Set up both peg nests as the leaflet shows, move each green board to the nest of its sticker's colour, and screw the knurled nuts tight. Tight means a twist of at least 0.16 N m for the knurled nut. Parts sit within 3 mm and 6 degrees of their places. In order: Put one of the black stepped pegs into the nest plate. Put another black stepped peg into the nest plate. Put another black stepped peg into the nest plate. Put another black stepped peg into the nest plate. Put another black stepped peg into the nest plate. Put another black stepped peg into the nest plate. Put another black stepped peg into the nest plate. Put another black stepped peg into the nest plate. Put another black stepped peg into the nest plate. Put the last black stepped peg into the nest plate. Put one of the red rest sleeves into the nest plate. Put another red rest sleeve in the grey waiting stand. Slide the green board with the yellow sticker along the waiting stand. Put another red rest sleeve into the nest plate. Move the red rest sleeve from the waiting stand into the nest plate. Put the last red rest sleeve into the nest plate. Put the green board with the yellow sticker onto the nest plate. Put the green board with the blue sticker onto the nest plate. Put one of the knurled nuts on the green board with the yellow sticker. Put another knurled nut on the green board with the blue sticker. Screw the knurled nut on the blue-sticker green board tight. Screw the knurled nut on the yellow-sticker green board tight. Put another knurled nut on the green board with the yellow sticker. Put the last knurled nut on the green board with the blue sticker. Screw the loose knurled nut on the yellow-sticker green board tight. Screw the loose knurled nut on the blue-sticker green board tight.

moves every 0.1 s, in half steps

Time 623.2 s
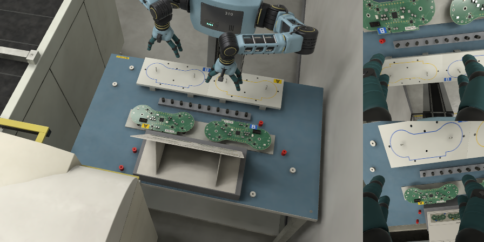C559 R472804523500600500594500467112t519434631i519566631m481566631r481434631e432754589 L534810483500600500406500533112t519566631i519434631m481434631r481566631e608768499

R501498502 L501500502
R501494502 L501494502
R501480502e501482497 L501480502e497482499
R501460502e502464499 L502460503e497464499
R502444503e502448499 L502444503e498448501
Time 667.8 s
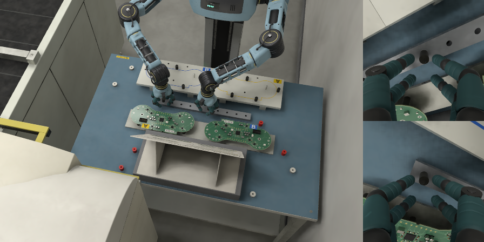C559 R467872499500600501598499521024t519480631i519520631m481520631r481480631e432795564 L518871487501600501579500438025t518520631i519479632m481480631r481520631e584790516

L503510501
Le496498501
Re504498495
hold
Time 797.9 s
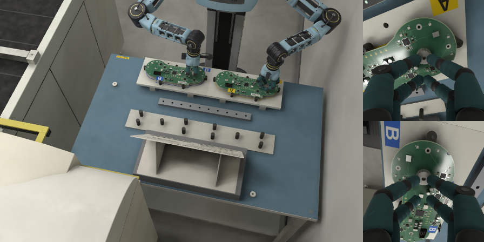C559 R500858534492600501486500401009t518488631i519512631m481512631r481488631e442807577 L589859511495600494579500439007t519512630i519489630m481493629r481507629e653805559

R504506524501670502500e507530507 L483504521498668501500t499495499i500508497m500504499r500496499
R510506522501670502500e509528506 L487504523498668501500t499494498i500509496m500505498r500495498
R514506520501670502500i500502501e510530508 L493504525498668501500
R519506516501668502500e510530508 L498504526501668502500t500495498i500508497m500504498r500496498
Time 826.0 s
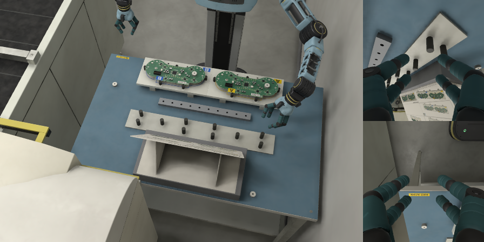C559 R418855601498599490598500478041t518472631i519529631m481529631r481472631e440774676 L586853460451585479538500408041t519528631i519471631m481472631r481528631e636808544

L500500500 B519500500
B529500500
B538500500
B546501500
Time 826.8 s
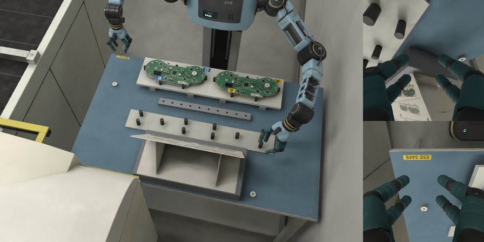C559 R411855568498599490598500478041t518472631i519529631m481529631r481472631e432774642 L579854426451585479538500408041t519528631i519471631m481472631r481529631e628808511

B560501500
B558501500
B553500500
B547500500
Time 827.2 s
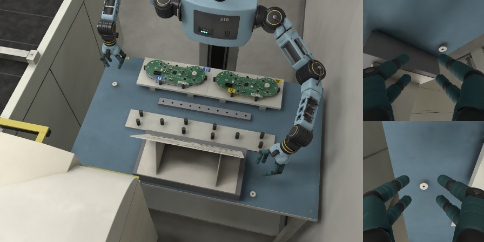C559 R406855543498599490598500478041t518472631i519529631m481529631r481472631e427774619 L574854402451585479539500408041t519528631i519471631m481472631r481529631e623808487

B540500500
B532501500
B522501500
B512500500
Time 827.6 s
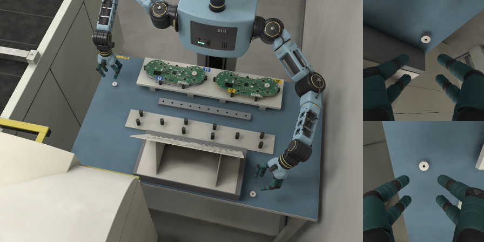C559 R402855530498599490598500478041t518472631i519529631m481529631r481472631e424774605 L571854388451585480538500408041t519528631i519471631m481472631r481528631e621808474

hold
hold
hold
hold
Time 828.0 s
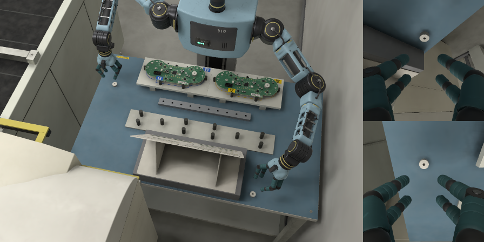C559 R402855530498599490598500478041t518472631i519529631m481529631r481472631e424774604 L571853389451585479538499408041t519528631i519471631m481472631r481528631e620808473

hold
hold
hold
hold
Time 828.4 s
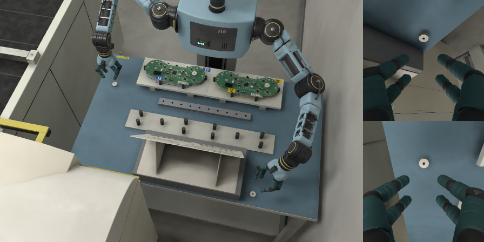C559 R402855529498599490598500478041t518472631i519529631m481529631r481472631e424774604 L570854388451585479538500408041t519528631i519471631m481472631r481528631e620808473

R501516502 L492514498
R501536497 L479534490
R501564494 L463560482
R500584493 L454578476500502500500
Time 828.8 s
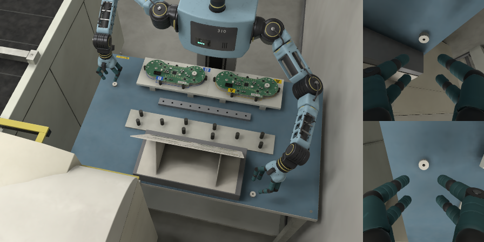C559 R402860529498599490598500478041t518472631i519529631m481529631r481472631e422775602 L568858387451585480538500408041t519528631i519471631m481472631r481528631e617810471

R501590494 L456584479
R501584497e466520465 L464582483
R503570501e474522472 L477572491
R503554501 L491560497
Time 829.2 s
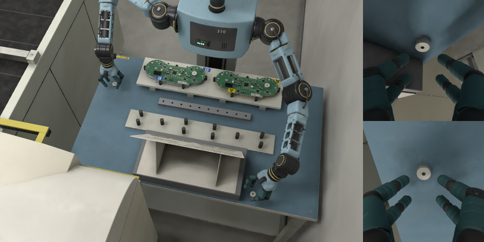C559 R402873528498599490598500478041t518472631i519529631m481529631r481472631e416777597 L562871383450585481537500407041t519528631i519471631m481472631r481528631e607814468

R501534502 L498540501
hold
hold
hold
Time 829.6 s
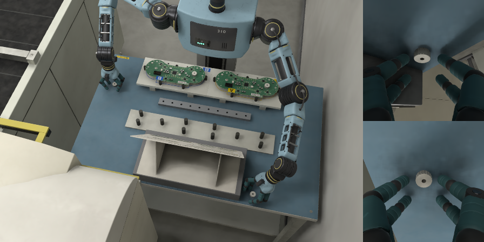C559 R402878528498599490598500478041t518472631i519529631m481529631r481472631e415779595 L561876383451585480537500407041t519528631i519471631m481472631r481528631e604815468

hold
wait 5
R501500502t500512500i500488500m500488500r500511500 Lt500488500i500511500m500512500r500488500
L502500503
Rt500508500i500489500m500489500r500511500 Lt500492500i500511500m500511500r500489500
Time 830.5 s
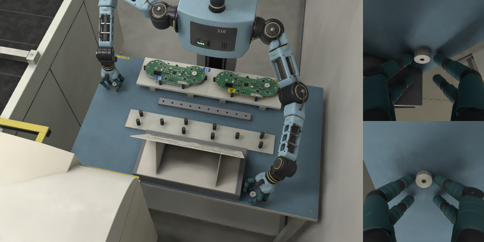C559 R402878528498599490598500478025t518480631i519521631m481521631r481479631e414779595 L561876383451585480538500407025t519520631i519478631m481479631r481521631e604815468

Rt500507498i500490497m500490497r500510498 L501498502t500494498i500510497m500510497r500490497
Rt500515494i500478490m500480491r500520491 L501498502t500486494i500521491m500520491r500480491
R501500502t500522489i500469483m500472484r500528484 Lt500480490i500529485m500527485r500473485
Rt500519491i500472486m500480489r500520489 Lt500482492i500526488m500519490r500480490
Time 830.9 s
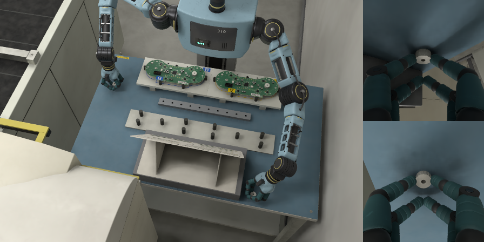C559 R402878528498599490598500478017t518484630i519517631m481505626r481494626e414779595 L561876383451585480538500407017t519516630i519482630m481494626r481506626e605815468

Rt500518492i500473487m500487493r500513493 Lt500482493i500527488m500514493r500486493
Rt500517493m500488494r500512494 Lt500483493
Ri500474488m500488495r500512495 L501496502t500484494i500526488m500513494
R501488502t500516494m500489495 L501484502t500485494i500525488m500512494r500488494
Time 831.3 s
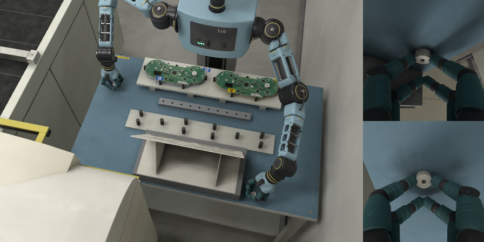C559 R402878528498599490598500478017t518484630i519517631m481505626r481494626e414779595 L561876383451585480538500407017t519515630i519482631m481495627r481505627e605815468

R501476502i500475488r500511495 L502464503t500486495i500524489m500510495r500490495
R502462503t500515494i500476489m500490495r500510495 L511442505t500487496i500522491m500509496r500491496
R502448503t500514495i500478491m500492496r500508496 L521422510t500488496i500521491m500508496r500492496
R503432505t500513496i500480492m500493497r500507497 L536406517t500489496i500520492m500507497r500493497
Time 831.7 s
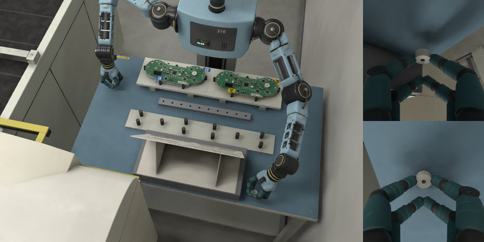C559 R402873528498599490598500478017t518484630i519517631m481506627r481494627e416777597 L562869384451585480538500407018t519516630i519482631m481494627r481506627e608813469

R505418507t500512496m500494497r500506497 L545400523t500490496i500518493m500505498r500495498
R505416507t500511496i500481493m500495498r500505498e534488535 L548410535500494500500t499491497i500516494m500503499r500497499e573470528
R505422507t500510496i500483493m500497498r500503498 L546426549501488502500i500515494m500502499r500497499
R511432498500496500500t500509497i500485494m500498499r500502499 L542452571501476502500t500492498i500515495r500498499
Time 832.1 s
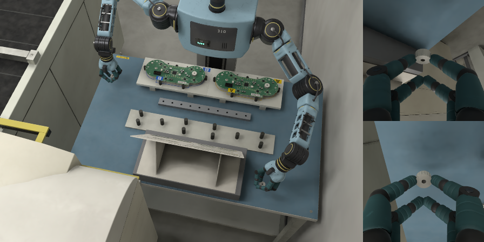C559 R403861529498599490598500478018t518484631i519518631m481506627r481494627e421775602 L569855388452585478540499409018t518516631i519482631m481494627r481506628e620809473

R516444489500492500500m500499499r500501499 L536472594501466502500i500514495m500502499
R526460475500486500500i500485495 L534488617501456502500i500513495m500501499r500499499
R534474462500482500500 L534494634503450501500t500493498i500512496
R544486448500476500500i500485494m500497499r500503499 L534498644501446502500i500511496m500499500r500501500
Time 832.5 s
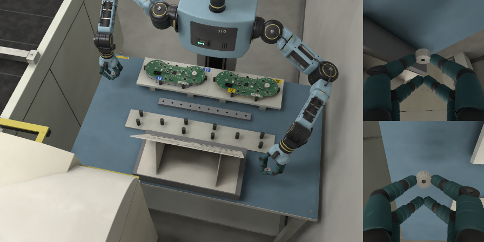C559 R406853525498599490599500484018t518484631i519518631m481507627r481493627e422774602 L575851403458585467559498420019t519517631i519482631m481493627r481507627e637805487

R552492438499472498500 L533500650501444502500t500494498i500510497m500498501
R559494430499468498500i500483494 L529502652502442503500r500501501
R563494425497466499500 L522500652504440502500
R564494424498464501500 L506500654504436502500
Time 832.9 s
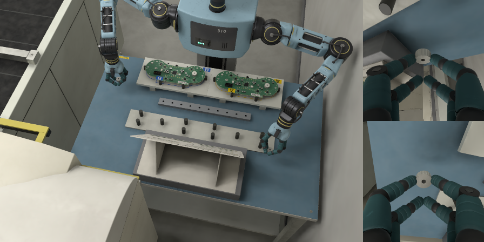C559 R414852515500599490600500500018t518483631i519518631m481507627r481493627e414776594 L581851425470584455582498442019t519517631i519482631m481491628r481508628e649788504

R563496425498464501500i500485494 L493498638504436502500
R547496445500474500500 L488498598502452503500
Rm500498499r500502499 Lt500495498i500510497r500501500
L498500521501486502500i500509497
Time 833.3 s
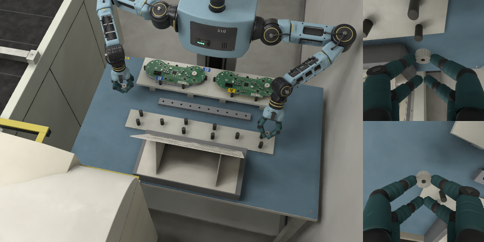C559 R422852505501599490599500515018t518483631i519518631m481507627r481493627e408780584 L580851442483585450594499467019t519517631i519482631m481491628r481508628e650779510

Lm500499500
L501500504t500493498i500511496m500501499r500499499
R501500502 Lt500492497i500513495m500504498r500496498
Lt500491497i500515495m500505498r500495498
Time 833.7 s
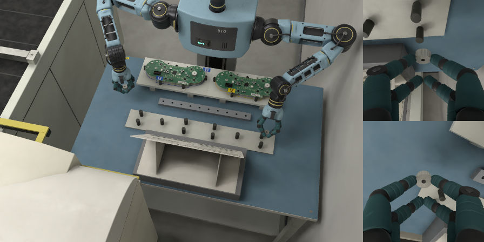C559 R423852505501599490599500516018t518483631i519518631m481507627r481493627e407780583 L580851443484585450595500470019t519517631i519482631m481492627r481508628e650779509

R503500501 L497500499t500490497i500516494m500505498r500495498
R509498492499496498500 L480500492500488500500
R520498479499490498500 L457498483500474500500
R532498461500482500500 L424496474500454500500t500491497i500514495m500502499r500498499e455650402
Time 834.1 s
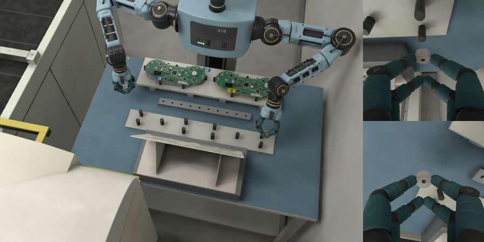C559 R424852504502599489598500518018t518483631i519518631m481507627r481493627e407780582 L578851442486585449597500474018t519516631i519482631m481493627r481506627e650784506

R543498446500476500500 L396494472500440500500t500492497i500513495
R552496435500470500500 L374492490498432501500t500493498i500512496m500501500r500499500
R556496430499468498500 L367490514497430499500m500500501r500500501
R556496433499468498500 L373490541497436499500
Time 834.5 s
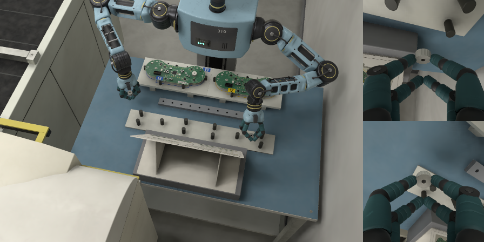C559 R431851494503599490595500532018t518483631i519518631m481507627r481493627e402784570 L562851439503585448600501507019t519517631i519482631m481493628r481507628e633812487

R555496438499470498500 L381488560497444499500t500493498i500511496e336550392
R554494441497472499500 L386488571500448500500t500494498i500510497m500499500r500501500e349454376
R555494438497472499500 L390490576499448498500t500495498i500508497m500497500r500502500e345382366
R551494440497474499500 L402490570499448498500t500496499i500507498m500496501r500503501e344364389
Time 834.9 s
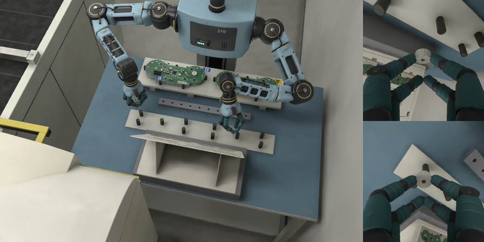C559 R439851484505599491589500546018t518483631i519518631m481507627r481493627e400788556 L542849449517585451593501535019t519517631i519482631m481492628r481508628e608814469

R545496449500476500500 L420492560499454496500r500503501e359386425
R534496465500482500500 L444492546501464497500t500493497i500511496m500502499r500499499e392422460
Lt500492497i500512496m500504498r500496498e439456481
L487498516t500491497i500513496m500506498r500495498
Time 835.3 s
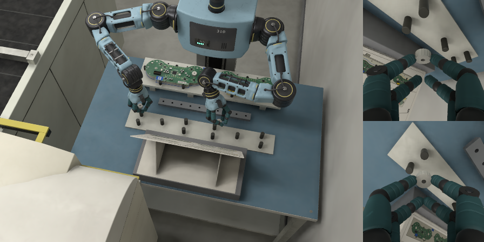C559 R444850477506599492583499556018t518483631i519518631m481507627r481493627e401791547 L532848457529584455584500554019t519517631i519482631m481491628r481509628e589799459

L497500507501496502500t500490497i500517494m500507498r500493498
Rt500508498m500499500 Lt500489497m500506498r500494498
R503500501 L501500502t500490497m500504498r500496498
Lt500492497i500514495m500502499r500498499
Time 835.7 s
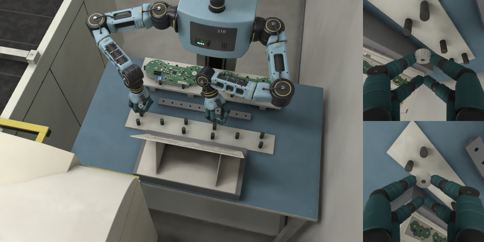C559 R445850477506599491583499556018t518483631i519517631m481507628r481493627e401791546 L531848458530585456583500556018t519516631i519482631m481494628r481506628e588798459

Ri500487495r500500499 Lt500494498i500510497m500498501r500502501 B497500500
Rt500508497i500488496m500500499r500499500 Lt500495498i500508497m500497501r500503501 B488500500
Rt500507498i500489496m500501500 Lt500496499i500508498m500496501r500504501 B475499500
Li500508498m500497501 B463499500
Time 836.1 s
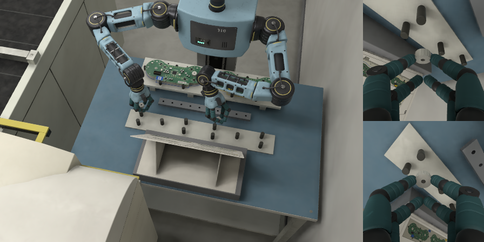C559 R446851480507599492583499556018t518483631i519517631m481507627r481492627e402791551 L532849461530585457583500556019t519517631i519481631m481491628r481509629e589798464

Rt500509497i500487495m500499500r500502500 Lt500495498i500509497m500499500r500501500 B452499500
Ri500486495m500497499 Lt500493498i500511496m500502499r500498499 B443499499
Li500512496m500503499r500497499 B437498499
Ri500487495m500499499 Lt500492497i500514495m500505498r500495498 B435498500
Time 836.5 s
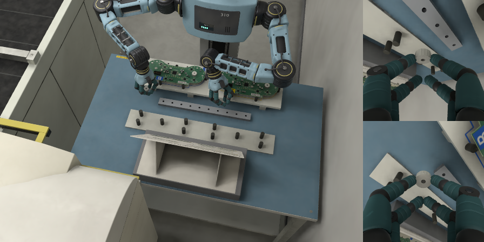C559 R451850504506599491583500556018t518483631i519517631m481507627r481493628e407791574 L537848485529585456583500556019t519517631i519482631m481491628r481509628e593798486

B435498500
Rt500507497i500488496m500501500r500499500 Li500513496m500502500r500498500 B438499500
Rt500507498i500489496 Lt500493498i500512496m500500501r500499500 B443499499
Ri500488496 Lr500500501 B452499499
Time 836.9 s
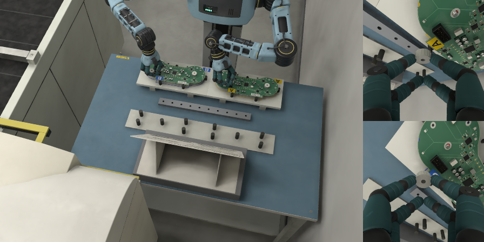C559 R456850530506599491583500556019t518483631i519517631m481508627r481492628e412791599 L542848511529585456583500556019t519516631i519482631m481493628r481507628e599798512

Rt500510497i500485495m500496499r500503499 Lt500494498i500511496 B462499500
Rt500511496i500484494r500505498 Li500510497m500499500r500501500 B475499500
Rt500510496i500485494r500504498 Lt500495499i500508497m500497500r500503500 B488499500
Rt500509497i500486495m500499500r500502499 Lt500496499i500507498m500496501r500504501
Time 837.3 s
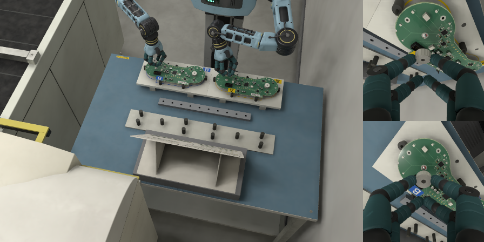C559 R458850542506599491583500556018t518483631i519518631m481506627r481493627e414791611 L544848523529585456583500556019t519517631i519482631m481491629r481508629e601798523

Rt500508498i500487495r500501500 Li500508498m500498501r500502501
Rm500500499r500499500 Lt500494498i500510497m500501500r500499500
Rt500507498i500488496m500501500 Lm500502499
Ri500489496r500499500
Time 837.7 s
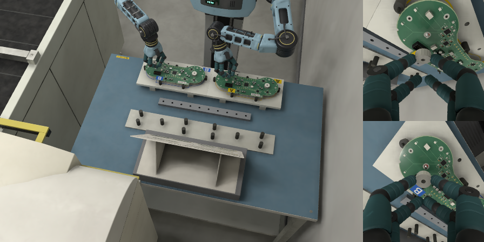C559 R458851541507599492583499556018t518483631i519518631m481507627r481492628e414791611 L544849521529585456583500556019t519517631i519482631m481490629r481510629e601798523

Ri500490497m500502501 Li500509497
Rm500501501 Lm500499500
Ri500489496
hold
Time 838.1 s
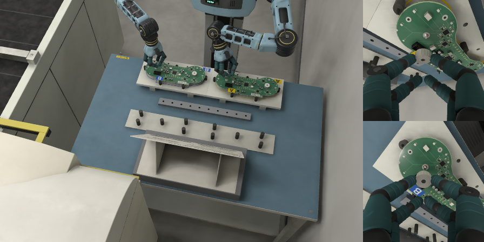C559 R458850541507599491583499556019t518483631i519518631m481509628r481492628e414791611 L544849522529585456583500556019t519517631i519482631m481490628r481509629e601798523

hold
R505518504 L508518504e503500501
R508538504 L511538505i500510497m500501500e506504501
R509548503499500503500 L512548504e508508502
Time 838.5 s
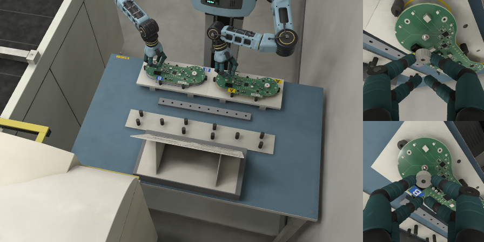C559 R458853541507599491583499556019t518483631i519518631m481509628r481492628e414792610 L545851522529585456583500556019t519517631i519482631m481490629r481509629e601798523

R507544503t500506498i499490497r500499501 L509544503
R507534503m500501500 L507536503
R502526503500506500500 L504528502500504500500
R498518501500532500500r500499500 L501518502500532500500
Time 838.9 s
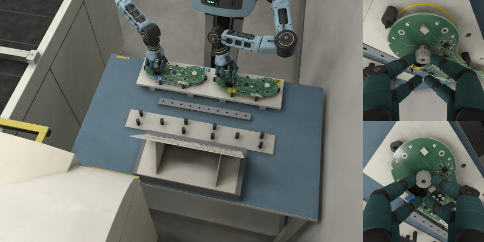C559 R459859541505599491583500556019t518483631i519518631m481509628r481491628e415794609 L546857522529585456583500556019t519517631i519482631m481491629r481509629e601800523

R493510497500566500500 L497510499500564500500i500509497
R491504497500598500500 L496504498501598502500t500495499m500499500r500501500
R487502499500618500500t500507498i499489496m500499500r500501500 L496504498501618502500e589452509
R486502500500630500500t501508497i499488495m500497499r500503499 L494504499500630500500i500510497m500499500r500500499
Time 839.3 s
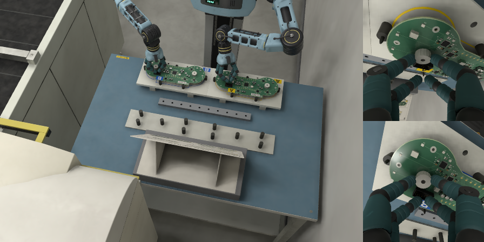C559 R457860541502599490599500517019t518483631i519517631m481509628r481490628e415794609 L544858522509585448599500517019t519517631i519482631m481490629r481509629e609796524

R483502504500634500500t501509497i499487496m500496499r500504499 L492502503500636500500m500501500
R484502509500636500500m500497499 L492502503500638500500r500499500e620450544
R487502509500630500500r500501499 L492502506498632501500t500494498i500511496m500502499r500498500e611450548
R491502508501596502500t500508498i499488496m500500499 L495500506498598501500e579464538
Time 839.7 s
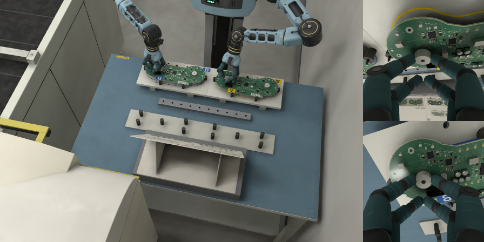C559 R454860541495600491585500448018t519483631i519518631m481507628r481493628e415795609 L542859522473585456585500448019t519517631i519482631m481491628r481509628e627788529

R495502506501558502500t500507498i499489496m500501500r500499500 Lr500499500
L499500503i500510497r500501500
Li500511497r500501500
Rt500508497i499488495m500499499r500501499 Lr500500499
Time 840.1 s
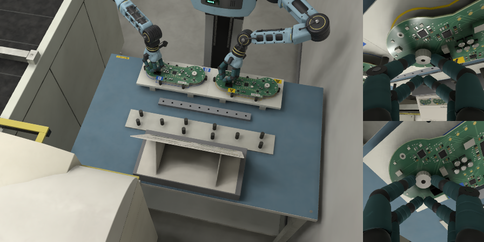C559 R454860542493600494570500428018t518483631i519517631m481508628r481492628e415795608 L541858522462585463570500429019t519517631i519482631m481492628r481508628e633785532

Rt500509497i499487495m500498499r500502499 Lt500493498r500499499
Rt500507498i500490497 Lt500495498i500509497
R501500502t500502499i500497499m500500501r500500501 L502500503t500498499i500503499r500500501
R501498502t500499500i500501500m500502500r500498500 L503500505t500501500i500499500m500499500r500502501
Rt500497500i500503500m500504500r500496500 L503498505t500503500i500497500m500497500r500504501
R501496502t500495500i500505500m500506500r500494500 Lt500505500i500495500m500494500r500506500
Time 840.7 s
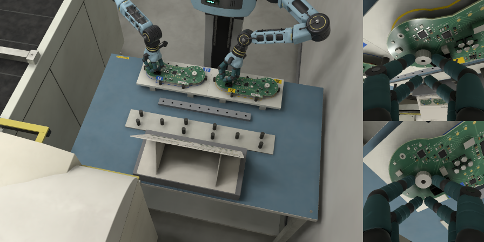C559 R453860542493600494569501428023t518480631i519520631m481510627r481490627e415795608 L541858523462585463570500428024t519519631i519480631m481491628r481510629e633785532

Rt500494500i500506500m500510502r500490502 L502496503t500506500i500494500m500489502r500511501
R503492501498492501500t500497500i500503500m500511503r500490503 L501494502500492500500t500504500i500498500m500489503r500510502
R506480498500458500500m500509503r500491503 L503482498507454495500t500501500m500491503r500508502
R511470495500418500500m500506502 L504472495513408494500r500505502e423502458
